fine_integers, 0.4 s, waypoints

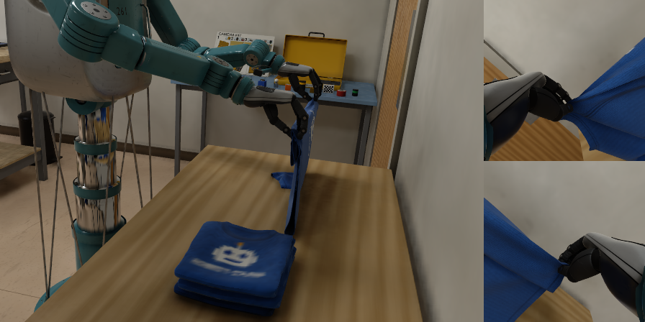R 628 -222 245, 50 0 -86, 86 1 50, 0, tips 13 45 122, 23 54 124, 5 58 125. L 625 207 243, 49 0 -87, -87 0 -49, 0, tips 17 -43 122, 23 -58 125, 4 -57 124. Base. Camera 734 -1232 535, -20 92 -34, 97 24 7
62837,-22180,24465,19082,19365,5153,0,1260,4470,12179,2253,5396,12388,509,5840,12541,62507,20662,24324,-19329,19288,-5122,0,1734,-4329,12219,2295,-5805,12479,372,-5728,12441,0,0,0

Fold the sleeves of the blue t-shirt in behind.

65463,-22220,21633,19105,19358,5158,0,1969,7481,10364,1952,3389,11375,518,4396,11837,65138,20687,21595,-19405,19199,-5119,0,2009,-7448,10421,1926,-3472,11322,462,-4520,11830,-1,2,0
